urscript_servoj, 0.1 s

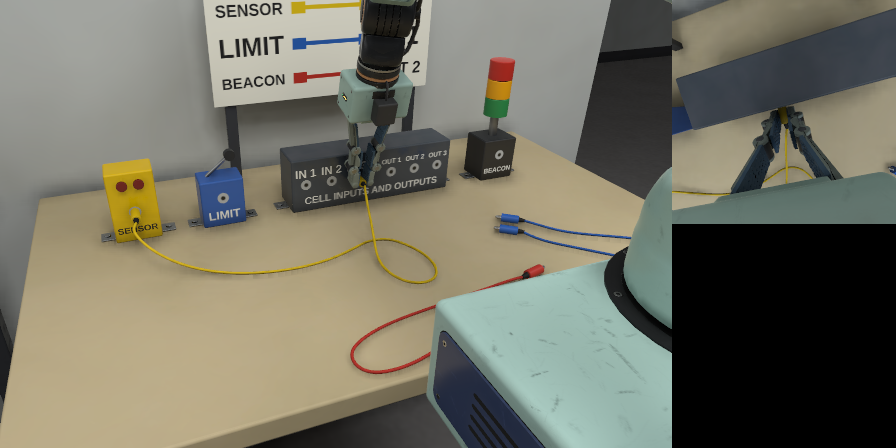R joints -5 55 -13 85 24 27 -21, 670 -37 866, 26 0 -96, -1 -100 0, 13. Torso joints 422. Base. Camera -132 315 1250, 82 -31 -48, -36 -93 0
servoj([-0.0863, 0.9639, -0.2272, 1.4777, 0.4246, 0.4787, -0.3698])
rq_move(231)
set_torso([0.422])
set_base([0.000, 0.000, 0.0000])

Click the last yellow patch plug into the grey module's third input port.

servoj([-0.0853, 0.9616, -0.2247, 1.4807, 0.4251, 0.4768, -0.3725])
rq_move(197)
set_base([0.000, 0.000, 0.0002])
